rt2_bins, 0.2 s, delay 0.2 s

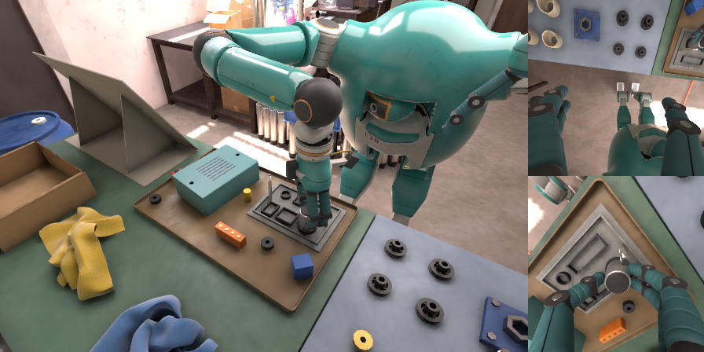R 500 -74 52, 0 -1 -100, 70 72 -1, 31, tips 0 -24 145, 12 23 146, -12 25 147. L 394 180 241, 0 0 -100, 0 -100 0, 126, tips 0 75 145, 12 -74 147, -12 -74 147. Base. Camera 873 73 477, -64 -43 -64, -52 85 -5

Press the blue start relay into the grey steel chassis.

0 128 128 131 128 128 128 180 128 128 128 128 128 128 128 128 129 128 128 128 128 128 128 0 128 128 128 128 128 128 128 128 128 128 128 128
